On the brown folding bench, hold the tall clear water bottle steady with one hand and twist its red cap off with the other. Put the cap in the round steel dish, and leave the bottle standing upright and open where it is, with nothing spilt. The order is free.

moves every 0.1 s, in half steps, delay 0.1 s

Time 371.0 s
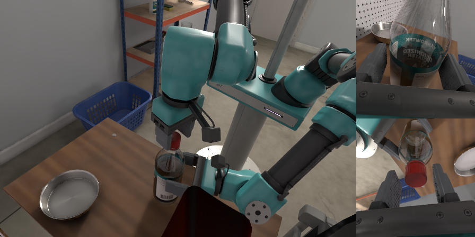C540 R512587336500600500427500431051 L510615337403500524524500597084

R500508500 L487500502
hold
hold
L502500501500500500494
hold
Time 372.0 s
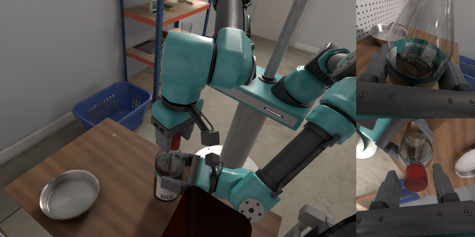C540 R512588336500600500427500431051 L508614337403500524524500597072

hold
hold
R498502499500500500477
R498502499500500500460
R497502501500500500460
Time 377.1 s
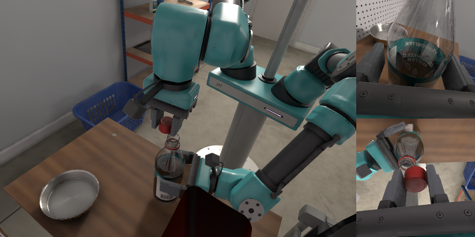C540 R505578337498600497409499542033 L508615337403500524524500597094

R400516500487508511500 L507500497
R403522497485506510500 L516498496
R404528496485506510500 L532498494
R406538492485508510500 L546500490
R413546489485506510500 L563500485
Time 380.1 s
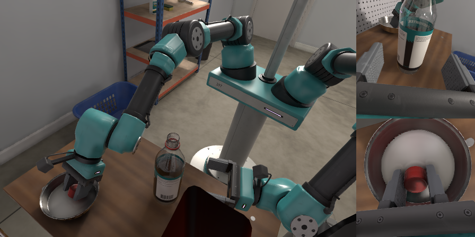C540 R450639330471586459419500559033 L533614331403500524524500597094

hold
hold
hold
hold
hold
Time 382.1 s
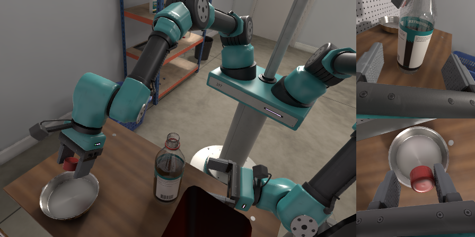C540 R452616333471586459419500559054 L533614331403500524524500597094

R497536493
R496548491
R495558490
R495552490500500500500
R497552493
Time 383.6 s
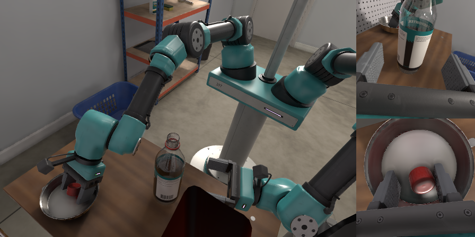C540 R450640330471586459419501559055 L534614331403500524524500597094

R490502508
L500500500
R496502502
hold
hold
R497498501
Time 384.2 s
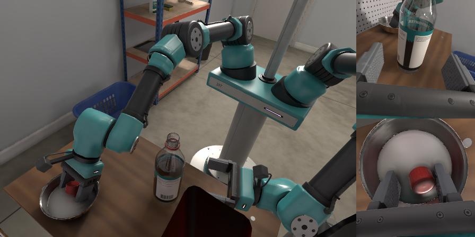C540 R449640331471587459419501559055 L534614331403500524524500597094

R497492501502502501500
R497480501500504500500
R495470504500506500500
R488464512500508500500
R482464515500508500500
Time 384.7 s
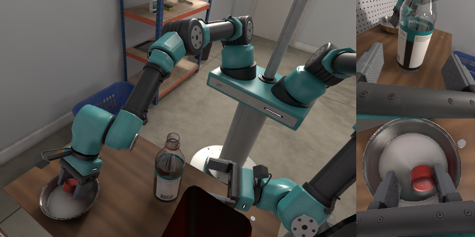C540 R448636331470587460421501561054 L534614331403500524524500597094

R474474519500508500500
R469486523500508500500
R475502522500506500500
R482510515500506500500
R490512508
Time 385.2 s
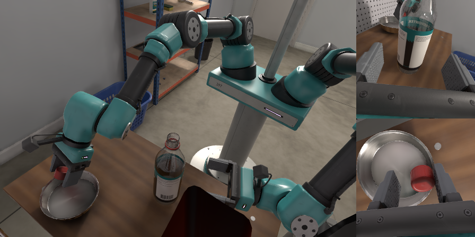C540 R441631337467587462425501566054 L534614331403500524524500597094

R496510502
R500506500500502500500
hold
hold
R500502500
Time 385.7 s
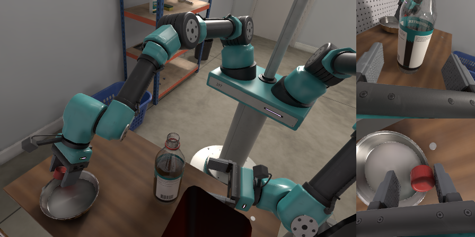C540 R440633338466587463427501568054 L534614331403500524524500597094

R501506498
R501510498
R500500500
R503500499
L500500500
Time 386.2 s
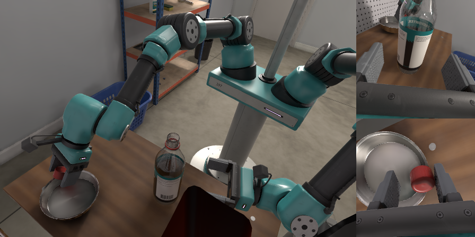C540 R440633338466587463427500568054 L534615331403500524524500597094

hold
hold
hold
hold
hold
R500500500
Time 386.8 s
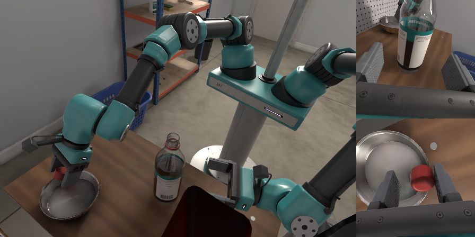C540 R440633337466587463427501568054 L534615331403500524524500597094

R500502500
R500506500501498503500
R500508500
R500508500500500500500
R500508500
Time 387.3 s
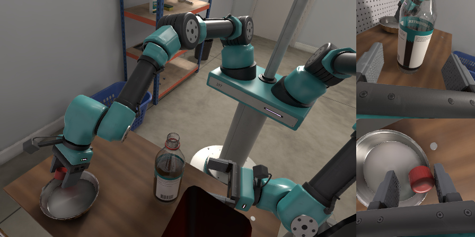C540 R440634337466586463426500568054 L534615331403500524524500597094

R500510500
R500510500
R500510500
R500508500
R500506500
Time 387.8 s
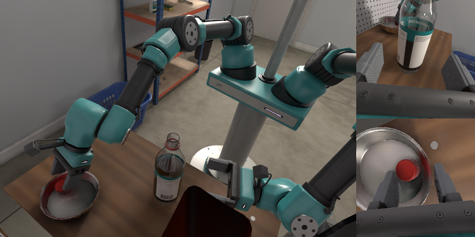C540 R440637337466586463427500568054 L534615331403500524524500597094

hold
hold
R500490500
R500476500500500500521
R502454501
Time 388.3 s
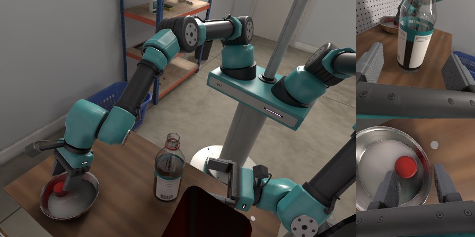C540 R440637337466587463427500568054 L534615331403500524524500597094

R504436505
R508420510
R511414513
R510432511
R508458507
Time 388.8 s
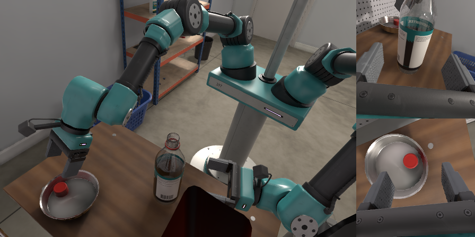C540 R442619339466586463427500568075 L534615331403500524524500597094

R503484502
hold
hold
R499500502
hold
hold
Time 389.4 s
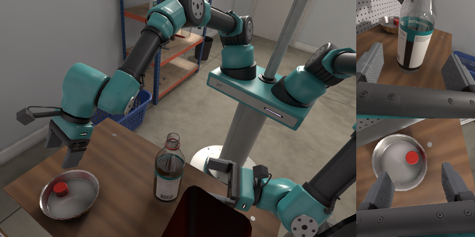C540 R443613340466587463427500568075 L534615331403500524524500597094

hold
hold
hold
hold
hold
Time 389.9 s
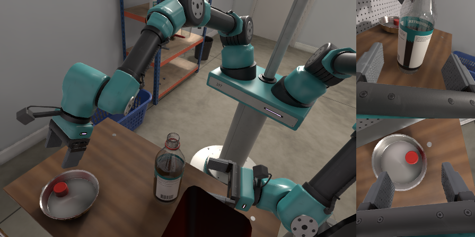C540 R443613340466587463427500568075 L534615331403500524524500597094

hold
hold
hold
hold
hold
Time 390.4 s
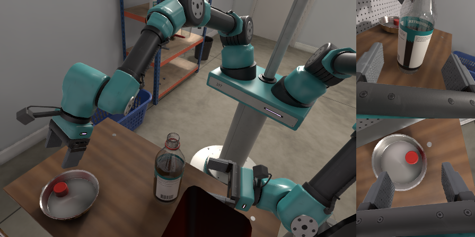C540 R443613340466587463427500568075 L534615331403500524524500597094

done
